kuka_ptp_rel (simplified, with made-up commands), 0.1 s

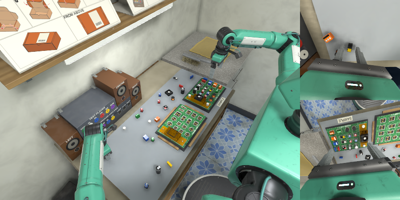R joints 106 79 -89 126 -78 101 -132, 424 -381 237, 1 0 -100, 0 100 0, 110. L joints 86 47 -98 86 -92 79 -63, 653 313 41, 0 0 -100, -98 21 0, 37. Torso joints 642. Base. Camera 199 467 867, 45 -52 -73, -78 -62 -4

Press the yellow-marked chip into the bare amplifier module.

L: PTP_REL {A1 -0.16, A2 -0.02, A3 -0.04, A4 -0.09, A5 -0.07, A6 -0.16, A7 -0.30}
L: GRIP(27.8)
